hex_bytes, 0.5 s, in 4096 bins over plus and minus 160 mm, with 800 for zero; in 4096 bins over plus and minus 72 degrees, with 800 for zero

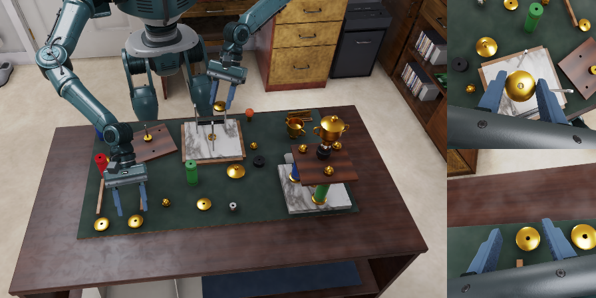R -255 845 517, 15 74 -66, -97 -2 -25, 56. L -14 730 821, -23 83 -50, -91 0 41, 41. Base. Camera 925, 0 76 66, 100 1 0

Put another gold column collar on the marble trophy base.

8008008008008008007C869980D738800800800B6B800800800
